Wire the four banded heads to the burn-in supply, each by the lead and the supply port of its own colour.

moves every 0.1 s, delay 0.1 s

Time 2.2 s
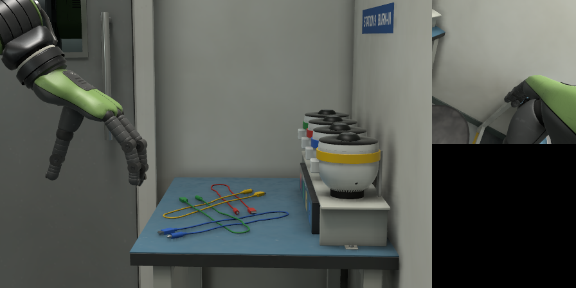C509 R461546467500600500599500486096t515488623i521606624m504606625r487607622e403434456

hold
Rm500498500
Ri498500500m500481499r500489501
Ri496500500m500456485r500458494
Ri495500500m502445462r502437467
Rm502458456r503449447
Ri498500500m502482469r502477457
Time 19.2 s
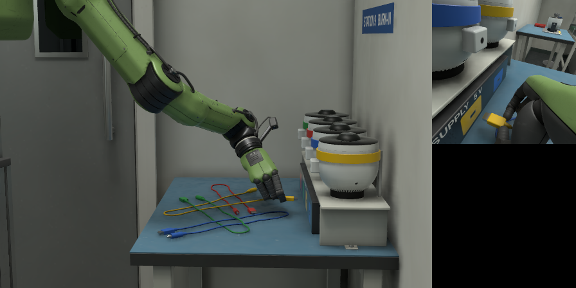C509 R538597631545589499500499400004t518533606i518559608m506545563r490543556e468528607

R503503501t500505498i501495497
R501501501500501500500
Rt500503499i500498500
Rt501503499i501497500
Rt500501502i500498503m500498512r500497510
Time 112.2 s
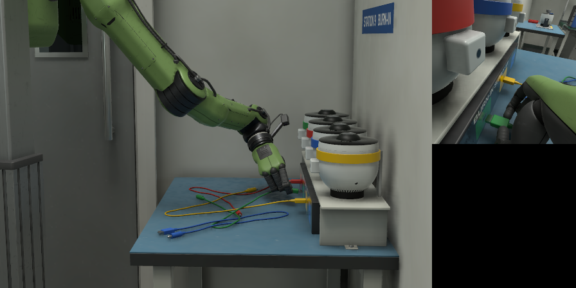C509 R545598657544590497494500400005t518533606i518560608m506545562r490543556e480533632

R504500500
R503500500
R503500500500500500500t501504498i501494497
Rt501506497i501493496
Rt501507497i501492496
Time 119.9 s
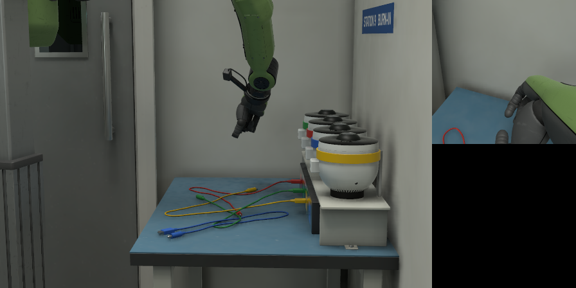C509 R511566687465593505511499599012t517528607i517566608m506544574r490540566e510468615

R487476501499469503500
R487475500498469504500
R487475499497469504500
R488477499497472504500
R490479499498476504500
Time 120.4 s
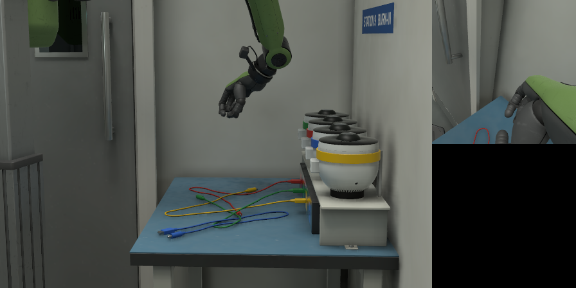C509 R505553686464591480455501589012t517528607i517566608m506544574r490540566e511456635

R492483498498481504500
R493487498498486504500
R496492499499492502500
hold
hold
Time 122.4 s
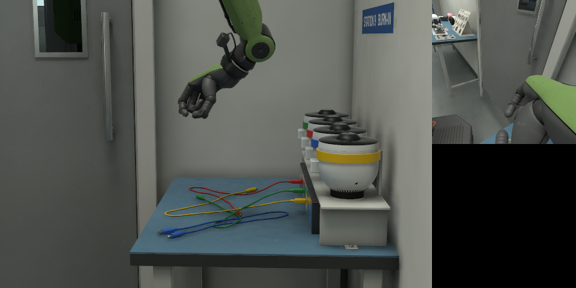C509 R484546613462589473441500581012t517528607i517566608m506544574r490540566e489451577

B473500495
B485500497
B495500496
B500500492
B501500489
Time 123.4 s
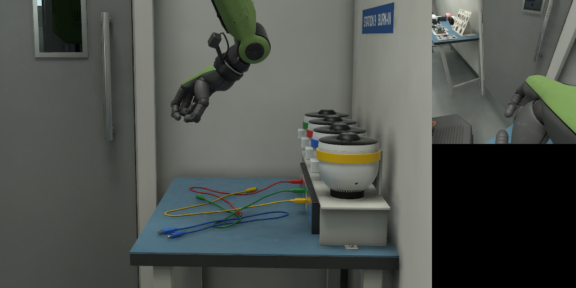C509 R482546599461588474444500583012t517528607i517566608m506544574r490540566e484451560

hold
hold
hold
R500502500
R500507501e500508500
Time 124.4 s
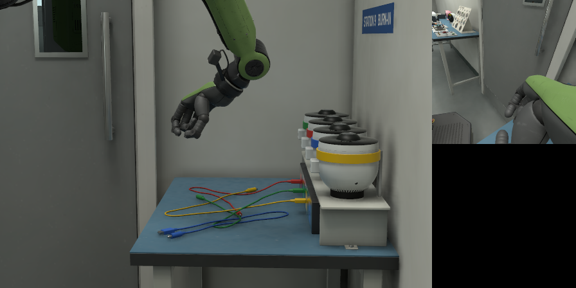C509 R482556599462589474444500583012t517528607i517566608m506544574r490540566e484459561

R500525501e500522500
R500525501e500522500
R500524501e500522500
R501523501e500522500
R501523501e500522500
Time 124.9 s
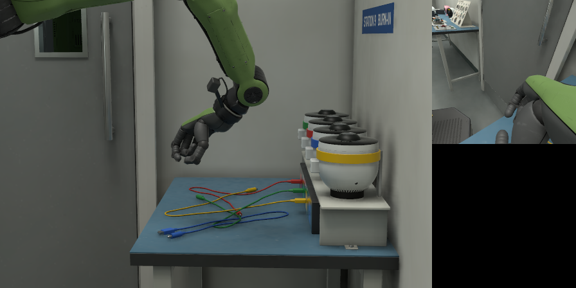C509 R481569599462589474444501583012t517528607i517566608m506544574r490540566e484472561

R500523501e500522500
R500524501e500522500
R500524501e500522500
R501523501e500522500
R501522501e500522500
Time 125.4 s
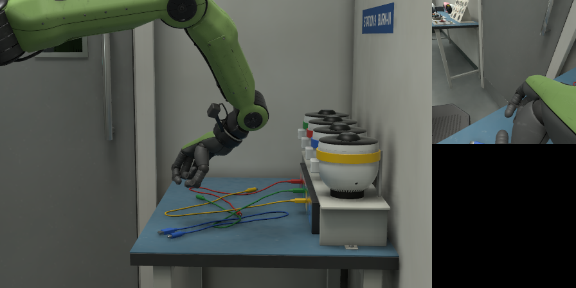C509 R481582599462589474444501583012t517528607i517566608m506544574r490540566e484484561

R500523501e500522500
R500522501e500522500
R500519501e500521500
R501513501e500516500
R500506501e500508500
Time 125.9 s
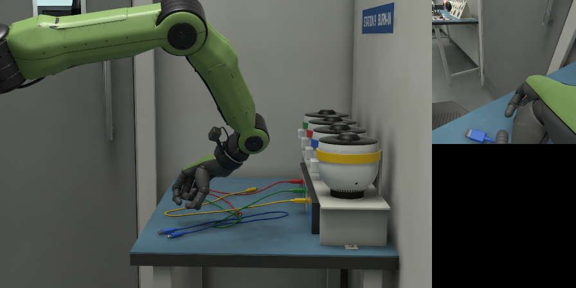C509 R482593600461588474444500583012t517528607i517566608m506544574r490540566e484497561

hold
hold
hold
hold
R497508496501498499500
R495516493502496497500
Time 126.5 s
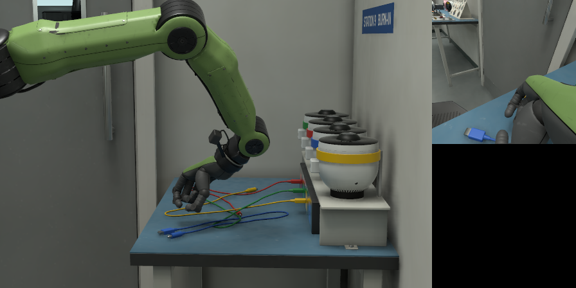C509 R482594600461588474444500583012t517528607i517566608m506544574r490540566e484498561

R494519492502497497500
R495517494502499497500
R496514496502500497500
R497511497502500497500
R497507498
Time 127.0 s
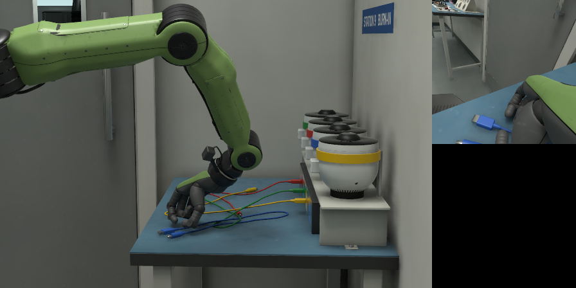C509 R479602597467591476441500581012t517528607i517566608m506544574r490540566e484501560

R496503497500500501500
R493501496498500503500
R492501495497499504500
R494501496
R496501497499500501500
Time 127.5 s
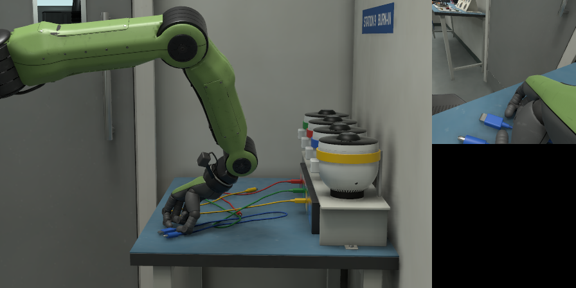C509 R477604594466590474440500580012t517528607i517566608m506544574r490540566e485502559

R498502498
R498503498
R499503499501500499500t500504500i500496500
Rt500505500i500495500
hold
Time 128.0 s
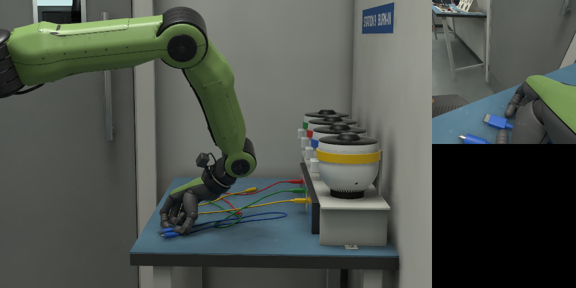C509 R476604594465590474440500580012t517528606i518565608m506544574r490540566e485502560

Ri501495500
Ri501496501
Ri500496501
Rt500501500i500499500
Rt500506498i501494497m500500498r500500498
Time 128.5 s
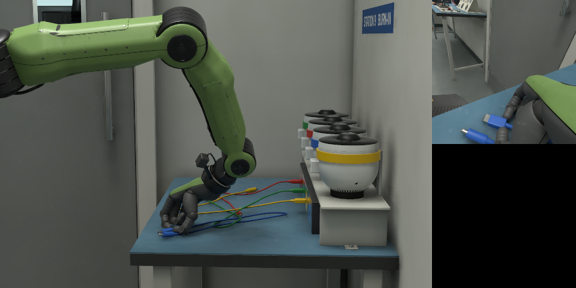C509 R476604594466590474440500580006t518531606i519559608m506544574r490540566e485502559

Rt501510496i502491495m500500497r500500497
Rt501511496i502489495m500500497
Rm500500497r500500497
R499499498499500501500m500500497r500500497
R499496498498500503500t500511495m500500497
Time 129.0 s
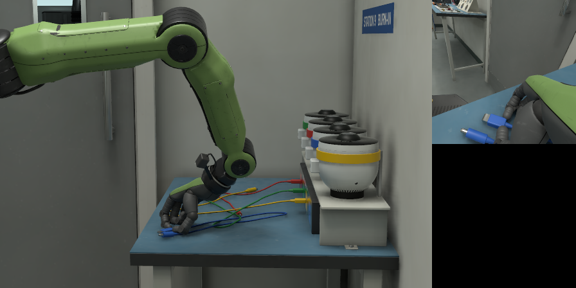C509 R476605594466590474440500580004t519532606i519559607m506544571r490540563e485503559

R499492499497500504500t500510496i501490495m500500497r500500497
R499487500496499505500t499506497i500493496m500500497
R500483501495499507500t500505498i500494497m500500497r500501497
R500482501494500507500m500500497
R500482500495500507500m500500497r500501498
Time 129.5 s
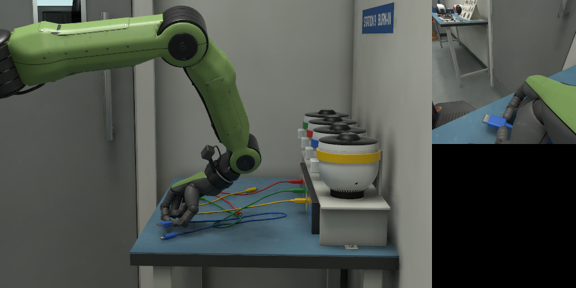C509 R475599594458585468439500580004t518533607i518559608m507544566r490540559e484502562

R500483499496499506500m500501498r500501498
R500487500496499505500
R499491500497500503500
Rr500501500
hold
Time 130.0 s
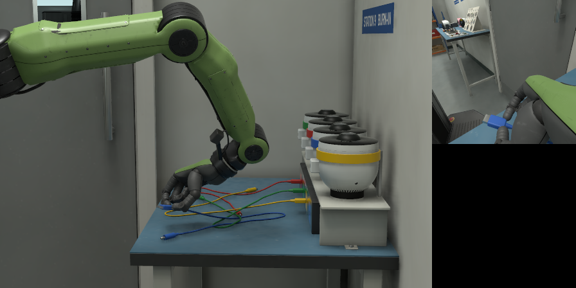C509 R475591593450578462439500579005t518533607i518559608m506545563r490542556e484500564

R500499500
R500499500500500500500
hold
B499500500
B493500500
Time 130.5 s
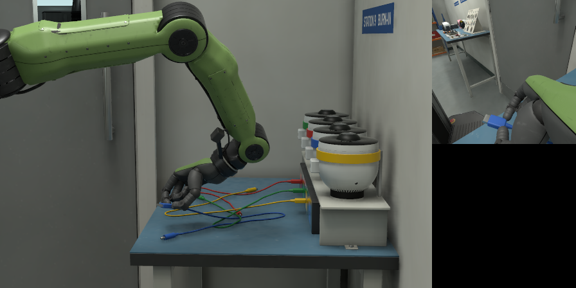C509 R475591593450578462439500579005t518533607i518559608m506545563r490543556e484500564

B484500500
B481500500
B488500500
B496500509
B501500526
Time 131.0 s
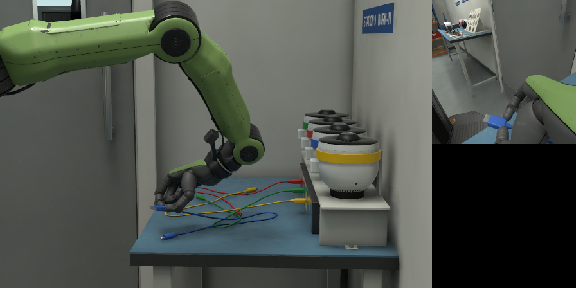C509 R472591587450578462439499579005t518533607i518559608m506545563r490543556e481500558

B501500545
R498499501 B500500556
B500500559
B500500555
B500500544
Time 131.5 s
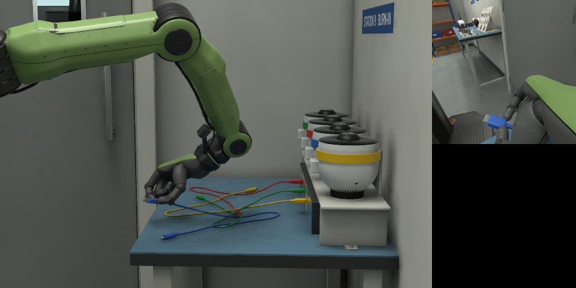C509 R465591606457578454427500569005t518533607i518559608m506545563r490543556e479500578

B500500526
hold
R501500498
hold
hold
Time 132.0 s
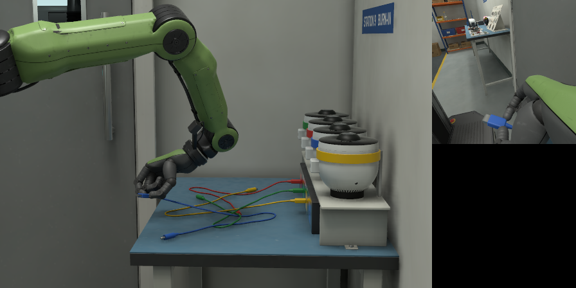C509 R461591616461578451421500562005t518533607i518559608m506545563r490543556e477500590

hold
R506498507503505497500
R513497516507511494500
R521496525510517491500
R527495531512522490500
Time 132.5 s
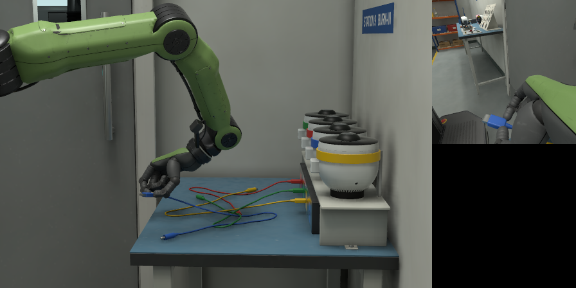C509 R464591619460581458427500568005t518533607i518559608m506545563r490543556e478499586

R530495533513526490500t500506497
R531497533514527490500t500507497i502492496
R532498531513527491500t500508496i502491495
R532498529512528492500t500509496i502490495
R531498528511528492500t501510495i502489494
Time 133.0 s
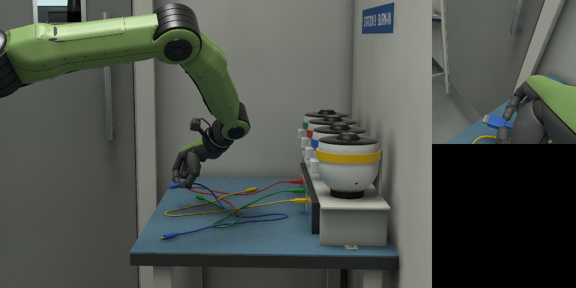C509 R479589638465594496464491593005t518533607i519559608m506545563r490543556e481501570

R531497526511529493500t501511494i502488493
R531497522511529494500
R530497518510529495500
R528497514510529496500
R527497510510530496500
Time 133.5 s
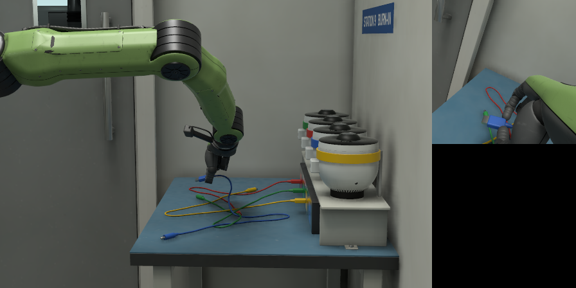C509 R497587652483594528513474596004t518533606i519559609m506545563r490543556e482509559

R526497506509530497500
R524497501509530499500
R522497497509530500500t501509495i501490494
R521498493508530501500t501508496i501491495
R520498489508530502500t501507497
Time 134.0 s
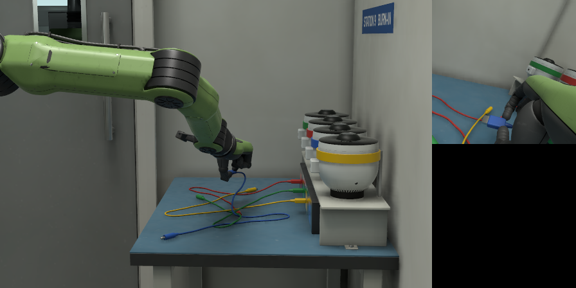C509 R511586655507588547559459569004t518533606i519559609m506545563r490543556e481522551

R518499486508530503500t501508496
R516500484509530504500t500507497i500492496
R515500482509530505500t500508496i500491495
R514501481508529505500t501510495i501490494
R514501480508529505500t501511495i502489494
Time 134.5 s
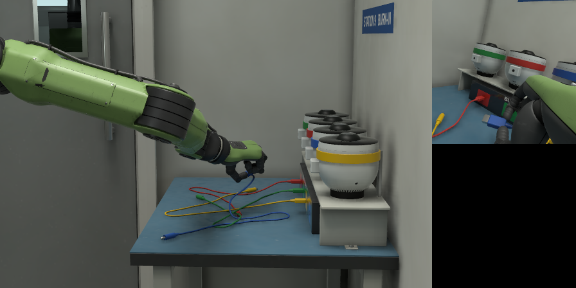C509 R521585648528582550588457520005t518533607i518559609m506545563r490543556e477537547

R513501479508529506500t501511494i502488493
R511501478508530506500
R510502477507530506500
R510502476507529506500
R509502476507529506500
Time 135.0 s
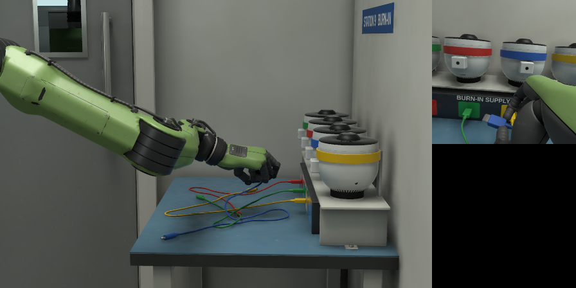C509 R528586636544579542589469465005t518533607i518559609m506545563r490543556e472552552

R508502476506530506500t500510495i502490494
R507503476506530506500t500511495i502489494
R507504476506530506500t500510495
R507505475505530506500t501508496i502491495
R506506475504530506500t500505498i501494497m500500499r500501499
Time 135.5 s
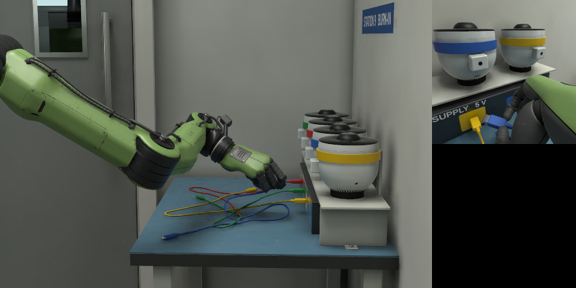C509 R533588623553581525559486420005t518533607i518559609m506545563r490543556e469559562

R506509476504530506500
R506511476504529505500
R505513478503527505500
R504513481502523505500
R501513486502518504500
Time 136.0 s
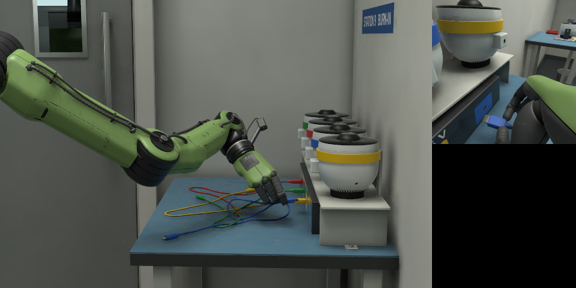C509 R537594610552586502510496401005t518533607i518559609m507545562r490544555e468560575

R499511490501514503500
R499506494501508502500
hold
hold
hold
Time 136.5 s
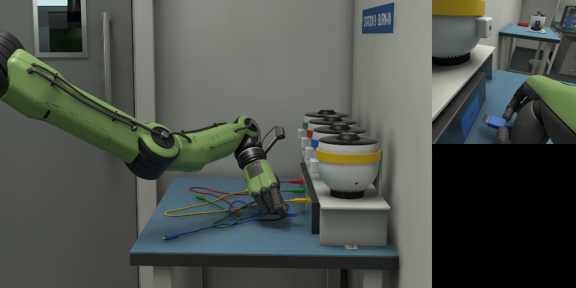C509 R537599605546588493488498401005t518533607i518559609m507545562r490544555e467558581

R505499499500499500500
R510499498501498500500
R510499497501498501500
R509499498501498501500
R507498499501498501500
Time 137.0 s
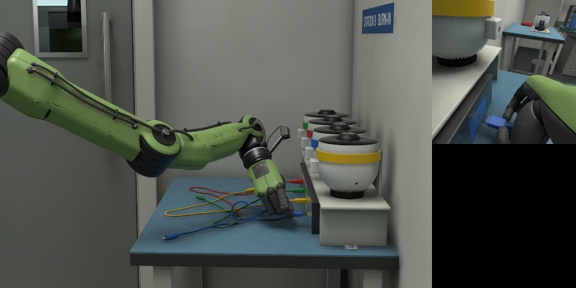C509 R540599604546589495490499400005t518533607i518559609m507545562r490544555e468557581

R505499500
R504499500500499500500
R504500500500498500500t501506497i501492496r500499501
Rt502507496i502491495m500500501
Rt502508496i502490495
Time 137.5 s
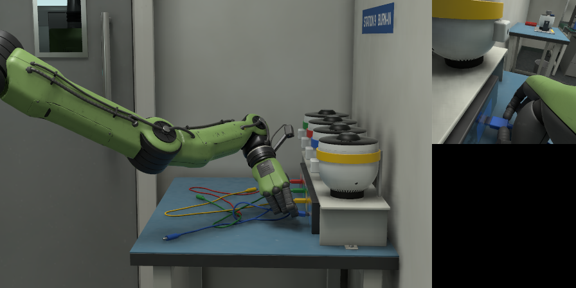C509 R542598604545589497493500400005t517533606i518559609m507545562r490543556e469555582

Rt502509496i502489494
Rt501511495i502488494
Ri502488493
hold
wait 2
R500500500
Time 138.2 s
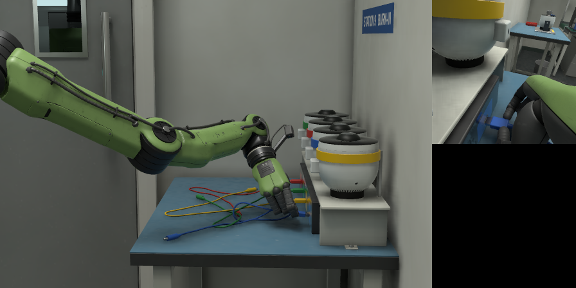C509 R542598604545589497493500400005t517533607i518559609m506545563r490543556e469555582

R498500500
R497500500499501500500
R495500500t501508496i502491495m500500499
R493500500t501505498i501493497r500501499
R492500500498500500500
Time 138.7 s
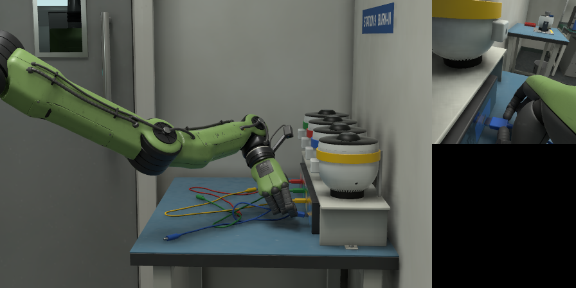C509 R541598604545589496493499400005t517533607i518559609m506545563r490543556e469556581

R495500500
R498500500
hold
hold
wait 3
R501501499501500494500
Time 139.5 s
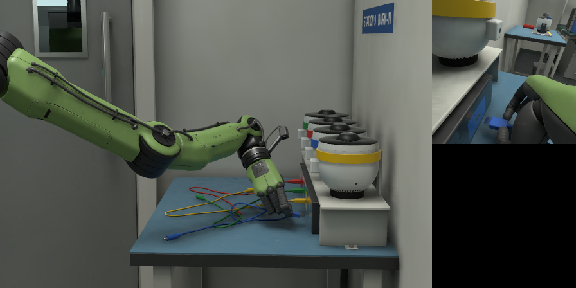C509 R539598604545589494493497400005t518532607i518559609m507545562r490544555e468557581

R503502498502499489500
R504501498501499492500
R506500499501499498500
R506500500
R505499500500499501500
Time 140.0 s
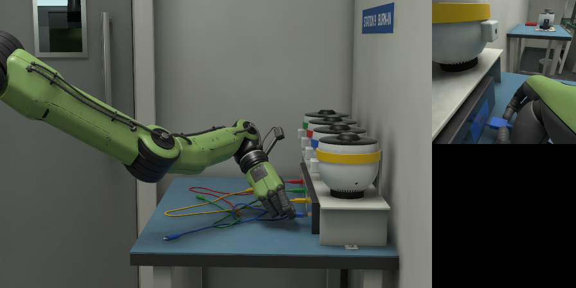C509 R542599604554584496494500400005t518532607i518559609m507545562r490544555e468558577

R504499499
R504499499t501506497
Rt501508496i502492495m500500501r500499501
Rt501509496i502491495
R502501500500500500500t501510495i502490494
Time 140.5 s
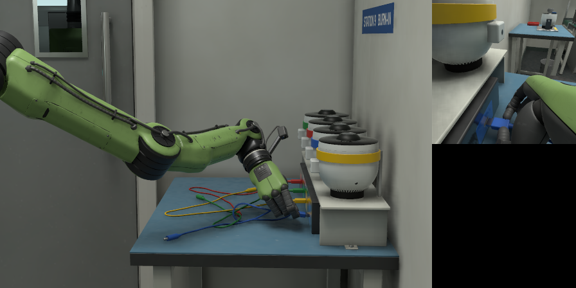C509 R543598604553585497495500400005t517533607i518559609m507545562r490544555e468558578

Rt502511495i502489494
Rt502512494i502488493
hold
hold
R500500500
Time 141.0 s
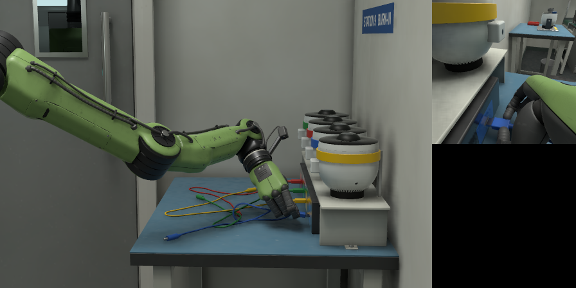C509 R543598604553585497495500400005t517533607i518559608m506545563r490543556e468558578

R498500500
R497501500499500500500
R496500500t501509496i502491496m500500499
R493499501499500500500t500506497i501493497
R492500501499501500500
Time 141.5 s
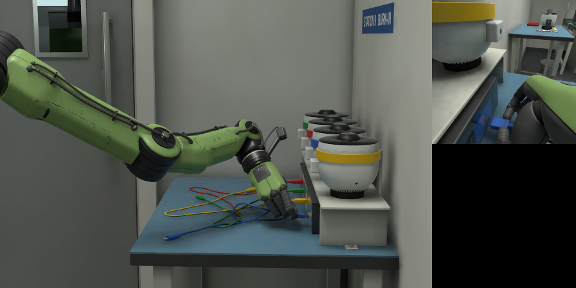C509 R542598604553584497495499400005t517532607i518559608m507545563r490543556e468558577

Rt501506497
R498500500
hold
hold
hold
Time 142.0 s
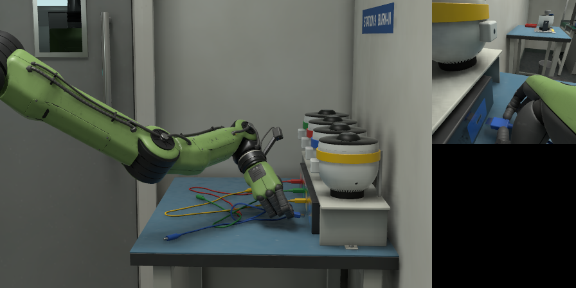C509 R540598604553584495494498400005t518532607i518559609m507545562r490543556e468559577

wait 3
R501497501501499499500
R503495502501499497500
R505496501501499498500
R506499500501499500500
R506499500
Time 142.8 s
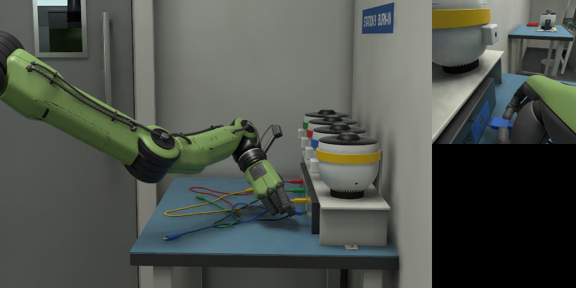C509 R541597604555583497495500400005t518532607i518559609m507545562r490543556e468558576

R505499500500499501500
R504499500
R504500500
R503500500500500500500t501507497i502492496e500500501
Rt501508496i502491495m500500501e499496501
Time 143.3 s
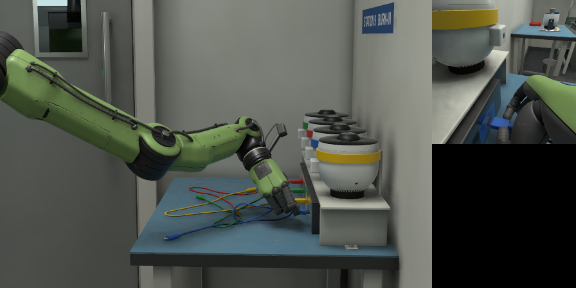C509 R544597604554584498496500400005t517533607i518559609m507545562r490543556e469558577

Rt501509496i502490495
Rt502510495i502489494
Rt501511494i502488493
Rt501512494
hold
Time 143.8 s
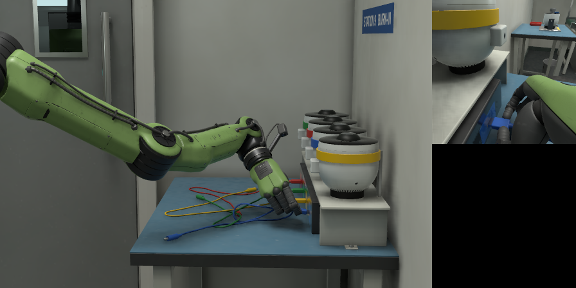C509 R544597604554584499496501400004t517533606i519559609m507545563r490543556e469558577

hold
hold
R501502500t502514492i503485491
R501504500500499500500t503522487i505478485
Rt504525484i506476482
R501502500500500501500t504526483
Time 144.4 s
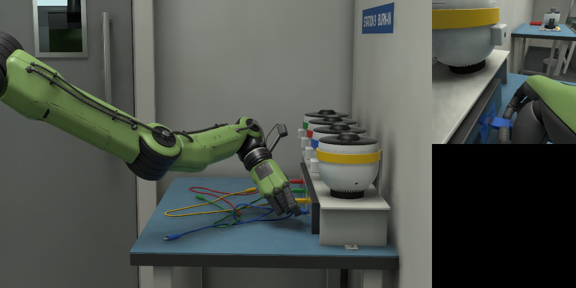C509 R544597604554584499497501400004t517533606i518559609m506545563r490543556e469558577

hold
R502501500i506475482
R504501499
R505501499500499501500
R507501500501498501500
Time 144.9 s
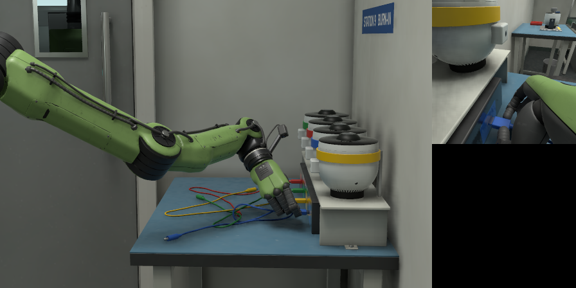C509 R544597604554584499497501400004t517533607i518559609m506545563r490543556e469558578

R508501500
R509500499
R508500499501498501500
R506499500i507474480
hold
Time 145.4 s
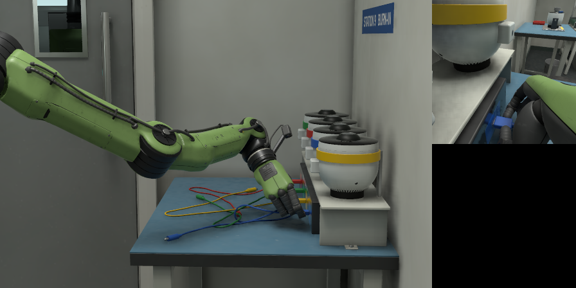C509 R546598604552585500499501400003t515535606i518560610m506545563r490543556e469557578

hold
R504499500
R502499500500500499500
R500499500
R499499500
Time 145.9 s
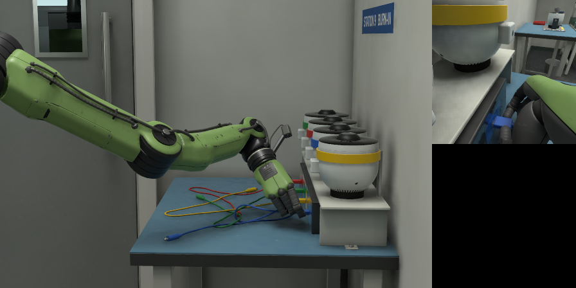C509 R546598604553585500499501400003t516535606i518560610m507545563r490543556e469557578

hold
hold
Rt502513493i503485491
Rt499500500i500499500
Rt499498500i499501500
R500500500500499500500t500497501i498503500
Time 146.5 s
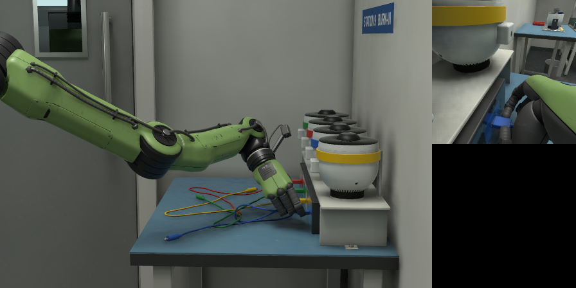C509 R546597604553585500499501400004t516534606i519560610m506545563r490543556e469557578

Rt500496500i499504500
Rt500494500i499507499m500499503r500499502
Rt501496499i499505498m500499506r500499505
Rt501499500i500502498m500500506r500499505
R500500500i500499499m500500506r500499506
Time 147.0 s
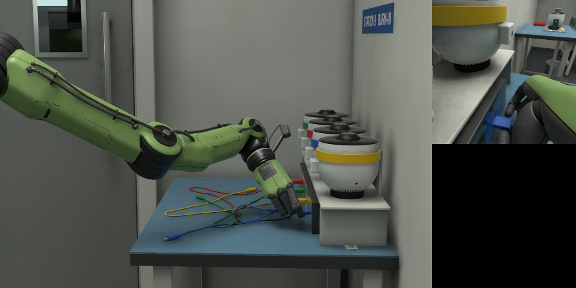C509 R546598604553585500499500400014t516527606i517568608m507544567r490542559e469557578

Rm500500505r500499505
R499498500t501500500i500499500m500499504r500499504
R498495500
R496492500499501500500
R492489500498501500500m500500501
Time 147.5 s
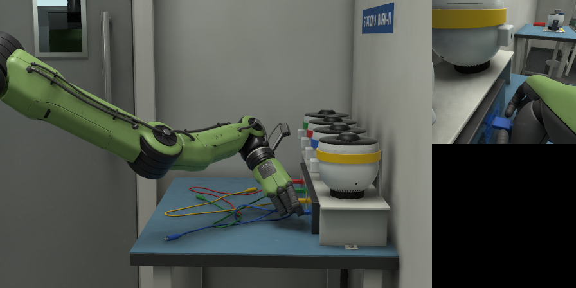C509 R545596605553585500499500400012t517528606i517566608m507543573r490540565e469557578

R488486501498500499500
R485484504498500498500
R487487504499499498500
R493494502
R498499500500500500500
